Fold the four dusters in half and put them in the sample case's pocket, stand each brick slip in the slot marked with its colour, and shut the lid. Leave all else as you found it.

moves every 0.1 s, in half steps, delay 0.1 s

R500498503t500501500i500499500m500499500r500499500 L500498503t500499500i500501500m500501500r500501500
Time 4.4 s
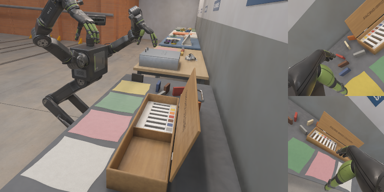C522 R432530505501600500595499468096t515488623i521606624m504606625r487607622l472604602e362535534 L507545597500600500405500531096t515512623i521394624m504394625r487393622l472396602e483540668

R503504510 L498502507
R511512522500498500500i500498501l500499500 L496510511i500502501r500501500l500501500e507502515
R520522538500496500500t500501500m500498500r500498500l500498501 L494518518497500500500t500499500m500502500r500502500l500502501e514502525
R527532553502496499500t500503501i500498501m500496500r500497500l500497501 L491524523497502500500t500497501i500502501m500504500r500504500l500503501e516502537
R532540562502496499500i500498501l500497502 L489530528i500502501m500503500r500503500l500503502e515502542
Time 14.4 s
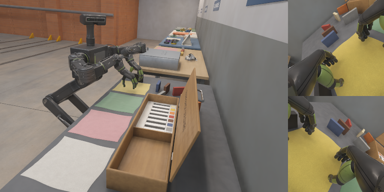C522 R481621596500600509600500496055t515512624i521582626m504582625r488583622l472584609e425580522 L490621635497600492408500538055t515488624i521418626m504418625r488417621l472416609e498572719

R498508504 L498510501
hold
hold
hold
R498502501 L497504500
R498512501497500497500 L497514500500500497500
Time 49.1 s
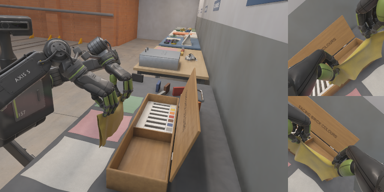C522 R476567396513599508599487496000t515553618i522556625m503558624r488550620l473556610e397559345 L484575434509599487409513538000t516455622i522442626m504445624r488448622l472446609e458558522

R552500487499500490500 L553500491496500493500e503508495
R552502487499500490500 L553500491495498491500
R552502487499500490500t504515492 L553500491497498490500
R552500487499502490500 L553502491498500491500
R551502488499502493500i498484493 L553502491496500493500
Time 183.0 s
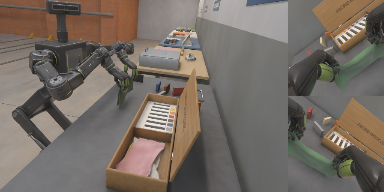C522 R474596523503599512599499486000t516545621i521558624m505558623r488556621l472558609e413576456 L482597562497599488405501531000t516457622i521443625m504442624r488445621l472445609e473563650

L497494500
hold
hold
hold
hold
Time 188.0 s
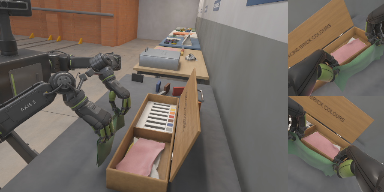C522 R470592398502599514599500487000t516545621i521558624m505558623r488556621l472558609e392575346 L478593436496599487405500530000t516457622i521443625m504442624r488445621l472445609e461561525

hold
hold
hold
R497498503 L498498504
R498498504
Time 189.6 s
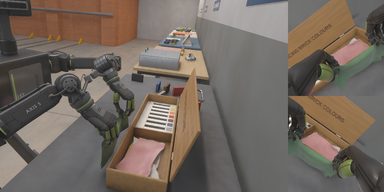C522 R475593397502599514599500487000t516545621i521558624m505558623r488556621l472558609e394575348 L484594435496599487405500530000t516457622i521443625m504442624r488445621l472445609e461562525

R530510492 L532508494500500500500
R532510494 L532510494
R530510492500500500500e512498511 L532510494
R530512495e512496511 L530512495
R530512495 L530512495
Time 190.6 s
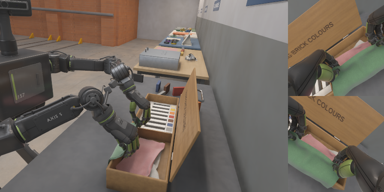C522 R493601393501599514599501487000t516545621i521558624m505558623r488556621l472558609e402576356 L502602431495599487405499530000t516457622i521443625m504443624r488445621l472445609e461566519

R525520495 L527520495
R526520496 L527518495
R527520495 L526518496
R525520495 L526520496
R525520495499500498500 L525520495
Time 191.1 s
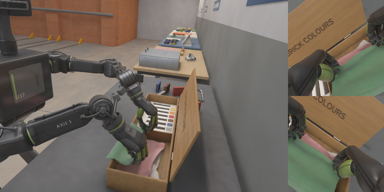C522 R501607392501599514599500487000t516545621i521558624m505558623r488556621l472558609e406578360 L509608430495599487405500530000t516457622i521443625m504443624r488445621l472445609e461569516

R525520495499500496500 L525520495499500496500
R525520495499500493500 L525518495498500494500
R523520496 L525520495498500494500
R523520496498500494500 L525520495498500494500
R523520493498500491500 L524520498498500491500
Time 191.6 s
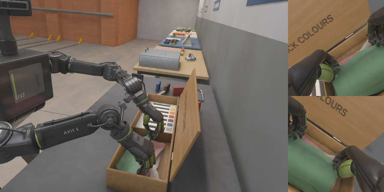C522 R508613390505599513599496487000t516545621i521558624m505558623r488556621l472558609e409581364 L517614428499599485405503530000t516457622i521443625m504443624r488445621l472445609e461572512

R520518496498500491500 L521518497498498491500
R517516496499500493500 L517516498499498493500
R511512498499500493500 L513512497498500494500
R509508498 L509506498
L503502500
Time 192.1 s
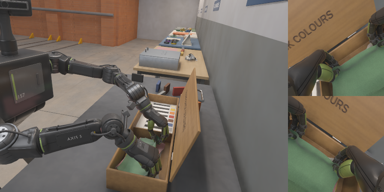C522 R513617389511599513599490487000t516545621i521558624m505558623r488556621l472558609e409583366 L522618427504599484405509530000t516457622i521443625m504443624r488445621l472445609e461575511

L498498501500500497500
L498498501
hold
Rt501506498m500499500
Rt500502500i499496500m500500501r500501500l500501500 Lt500495498i499506498m500501500r500499500l500498500
R497498500500502497500t499491502i500502500m500504501r500506500l500506500 Lt500506501i500498500m500496501r500494501l500494500
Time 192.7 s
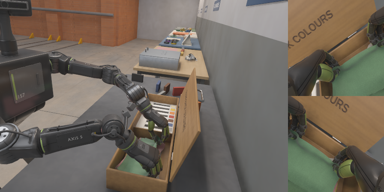C522 R513617389511599513599490487000t516545621i521558624m505558623r488556621l472558609e410583366 L522618427506599484405510530000t516457622i521443625m504442624r488445621l472445609e461575511

Rt499485503i500506501m500506501r500509500l500507500 Lt499513502i500493500m500493501r500491501l500490500
Rt500484503i500507501m500506501l500507500 Lt499514502i500492500m499493501r500492501
Rt500490502l500505500 Ll500494500
Lt500504501m500499500
hold
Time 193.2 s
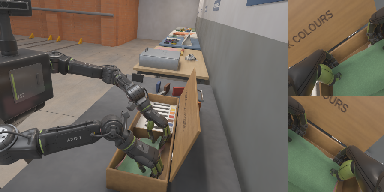C522 R513617389513598513598489486021t515529624i521565626m504564625r488565621l472567609e409583366 L522618427506599484405510530020t515471624i521435625m504435625r488435622l472434609e461575511

Rt500498500i500502500m500502500r500502500l500502500 Lt500502500i500498500m500498500r500497500l501497500
R497496503 L497496503t500502500
R497494503 Lr500498500
R498492501 L498492501l500499500
R498488501 L498488501
R498482501 L500482500
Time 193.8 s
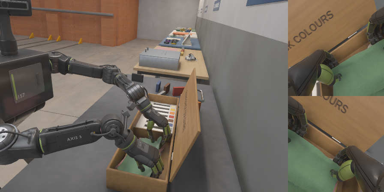C522 R513617389513598513598489486025t515527625i521567626m504566625r488567621l472569609e409583366 L522618427506599484405510530025t515473624i521433625m504433625r488433622l473431609e461575511

R500478500 L500478500
R504474499 L503472500e502480493
R507470499 L506470500
R507468499 L507468499
R504466499t500499500i500501500m500501500r500501500l500502500 L504466499t500501500i500499500m500499500r500499500l500499500
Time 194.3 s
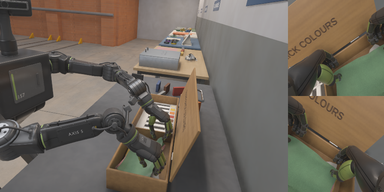C522 R515610389513598513598489486025t515527625i521567626m504566625r488567621l472569609e411580367 L523612427506599484405510530025t515473624i521433625m504433625r488433622l473431609e461571510

R500462500 L500464500
R494460502t500497500i500503500m500503500r500503500l500503500 L494460502t500503500i500497500m500497500r500497500l500497500
R484456500 L484456509
R470452496t500496500i500504500m500504500r500504500l501504500e488478476 L475452517t500504500i500496500m500496500r500496500l500496500
R457450493t500497500 L464452526498500501500
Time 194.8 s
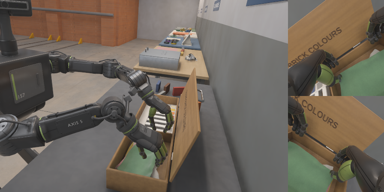C522 R513601388513598512598489486030t515524625i521570626m504569625r488570621l472572609e411576366 L522602428506599484405510530030t514476624i521430625m504430625r488430622l473428609e461567510

R447454490t500497500i500503500m500503500r500503500l500503500 L455456531t501503500i500497500m500497500r500497500l500497500
R443464489 L453462535
R448472489 L458470531500500500500e497484539
R468484493t500499500 L473484521t500501500
hold
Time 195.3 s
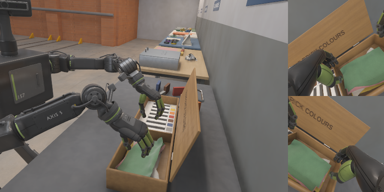C522 R500591385513598512598489486037t515521624i521573626m504573625r487573621l472575610e402574355 L511592436506598483405511530037t515479624i521427625m504427625r488426622l473425609e461562523

hold
R498498501
hold
hold
hold
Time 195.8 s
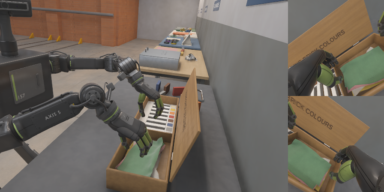C522 R500591385512598512599489487037t515521624i521573626m504573625r487573621l472575610e402573355 L511592436505598483405510530037t515479624i521427625m504427625r488426622l473425609e461562523

hold
L497498500
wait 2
L498496501
hold
Lt500501500i500498501
Lt500508501i501490502m501495501r500506498l500501500
Lt500519502i501482502m501484502r501520486l503515496
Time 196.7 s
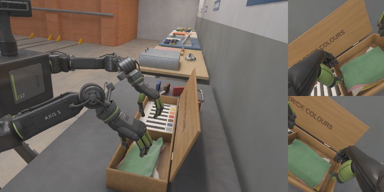C522 R500591385512598512599489487037t515521624i521573626m504573625r487573621l472575610e402573355 L511592436505598483405510530038t515479624i521427625m504427625r488426622l473425609e461562523

Lt500525500i502474499m502473501r502531467l506532481
Lt500524498i502477497m502473499r502527453l506534462
Lt500516497m502482498r501513460l503521459
Lr501502477
Lm500497499l500499486
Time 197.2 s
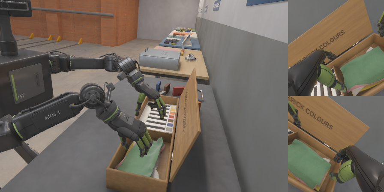C522 R500591385512598512599489487037t515521624i521573626m504573625r487573621l472575610e402573355 L511592436505598483405510530096t515509624i523396625m506397626r490461575l479462574e461562523

Ll501500497
R495496497 L497498505500504500500t500499500i500501500m500501500r500500499l501500498
R488494492 L494498511502508499500t500499500m500501500l500500498
R477492486499502498500 L490500519502514499500t500496501i500503501m500504500
R469492479 L488500526502520499500t500499501i500501501m500502500
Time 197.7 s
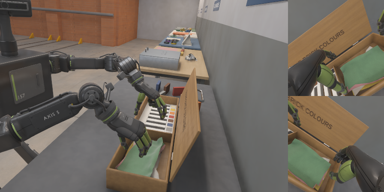C522 R499591384512598512599489487037t515521624i521573626m504573625r487573621l472575610e402573354 L511592437505599484406510532096t515511623i523396624m506395625r490460566l479462561e461562524

R465490475497502500500 L486500533502526499500t500497501i500503501m500504500
R462490474497504500500 L485498534503528497500
R460488471497504500500 L484500537503530497500t500496501i500501500m500501500
R458488470497504500500e464492473 L483500538503530497500t500492502i500499500m500503501r500500499l501499499
R458488470497504500500 L483502538503530497500t500496500i501498499m500505500r499500500l501500500
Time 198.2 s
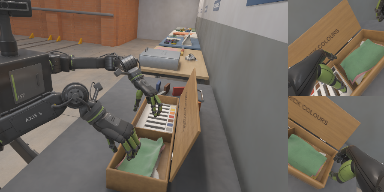C522 R489589377514599509598488483037t515521624i521573626m504573625r487573622l472575610e392573346 L507593446503599485418511556091t515507625i523403627m506399625r490460566l478461560e458565538

R460488471497504500500 L484500537504530499500r499500500
R460490471497504500500 L484502537503530500500i500505499m500504500r500500501
R460490471497504500500 L484500537502530499500t500498499i500502499m500503500
R458490470497504500500 L484502537503530497500t500496500i500503499m500505500
R458488470497504500500 L483500536504528499500t500495500i500503500
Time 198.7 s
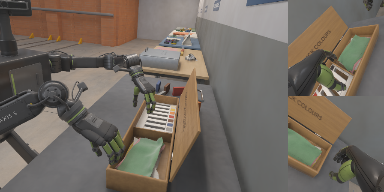C522 R479587369515599507597487480037t515521624i521573626m504573625r487573622l472575610e384573341 L503594455501599487435510575083t515503624i524405626m506405625r490460566l479461560e455566546

R458488470497504500500 L483502536504528499500t500495500i500505500m500505500
R460490471 L484502537504530499500t500499500i500501500m500501500
R460490471497504500500 L484500537503530497500t500495500i500503500m500503500r500500499l500500499
R460488471497504500500 L483500536503530497500i500505500m500503500l500499500
R458488470497504500500 L482500537503530500500i500505500m500505500
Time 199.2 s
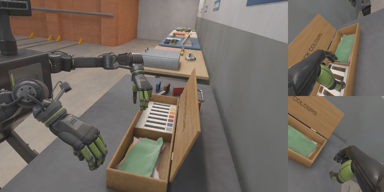C522 R469585361515599504596486477037t515521624i521573626m504573625r487573621l472575610e373572337 L499594464500600491457508590073t515497624i524408625m506410625r490460566l479461560e452568552

R458490470497504500500 L483502538503530500500t500496500i500505500m500504500
R460490471497504500500 L484502537504530499500t500496500i500505500m500505500
R460490471497502500500 L484502537504530499500t500496500i500505500e494496511
R460490471497504500500 L484500537503530497500t500496500i500505500m500505500l500501500
R458488470497504500500 L483500538503528497500t500496500
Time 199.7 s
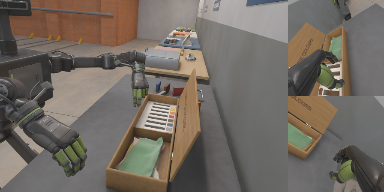C522 R458583353516599501595485474037t515521624i521573626m504573625r487573622l472575610e362570333 L495595474498600494484506599059t515490624i524417625m506417625r490460566l479460560e449569557

R457488471497504500500 L482504537504530499500t500496500l500500499
R458488473497504500500 L483502536504530499500t500497500i500504500m500503500l501500500
R460490471497504500500 L483502536504530499500t500496500i500505500m500505500
R460490471497504500500 L483502536504528499500t500496500i500505500
R461490473497504500500 L483500533503528497500t500496500i500504500m500505500
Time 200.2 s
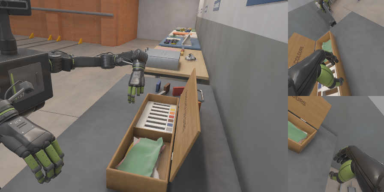C522 R448580345517599498594483471037t515521624i521573626m504573625r487573621l472575610e350568332 L491596484499600497512503599048t515485624i524422625m506422625r490460566l479461560e447569559

R465490475497502500500 L485500531502526499500t500496500i500503500
R472492479497502500500 L488500526503520500500t500496499l500500499
R480492486 L492500518503514500500t500497500i500502500m500501500l499500500
R486494493 L494500511502508499500t500495499i500503499m500503499
Lt500501500i500501500m500501500
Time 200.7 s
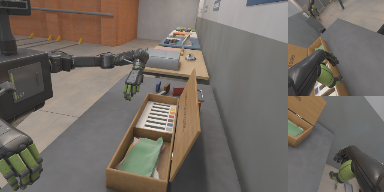C522 R439578338517598495593482469037t515521624i521573626m504573625r487573621l472575610e340566332 L487596491500600500533501594037t515479624i524427625m506427625r490460566l478461559e447570561

Lt500501500r500500501l501500500
R498498501 Ll501500500
Lm500499500
B499502500
B498506500
B496512500
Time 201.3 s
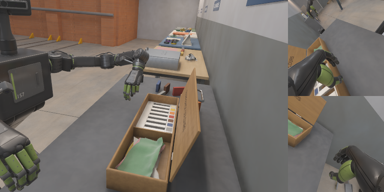C522 R439579338517598495593483469037t515521624i521573626m504573625r487573621l472575610e339566332 L487597492500600500534500594036t515479624i524428625m506428625r490460566l479461560e446570561

B494520500
B492527500
B491533500
L500498506 B489539500
B487545500
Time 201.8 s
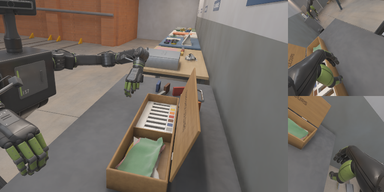C522 R439578350517598495593483469037t515521624i521573626m504573625r487573621l472575610e340566344 L487597504500600500533500594037t515479624i524428625m506427625r490460566l479461560e447570573

B485549500
B484554500
B483559500
B482562500
B480565499
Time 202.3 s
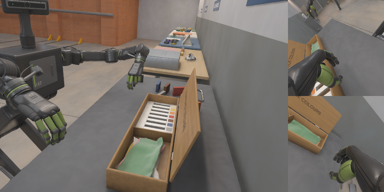C522 R440578378517598495593483469037t515521624i521573626m504573625r487573621l472575610e341566372 L489596532500600500534500594037t515479624i524428625m506427625r490460566l479461560e448570601

B480567499
B480569500
B479570500
B479571500
B479571500
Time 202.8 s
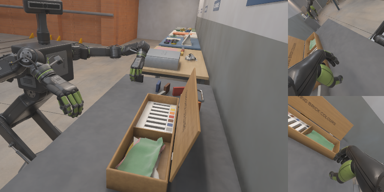C522 R442578416517598495593483469037t515521624i521573626m504573625r487573621l472575610e342566410 L490596570500600500534500594037t515479624i524428625m506427625r490460566l479461560e450570639

B479569500
B480568500
B481566500
B481563500
B482559499
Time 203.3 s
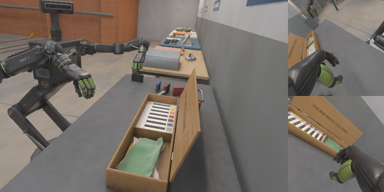C522 R443578455517598495593483469037t515521624i521573626m504573625r487573621l472575610e344566449 L492596609500600500534500594037t515479624i524428625m506427625r490460566l479461560e451570678

B484555499
B485551500
B487546500
B488540500
B490534500
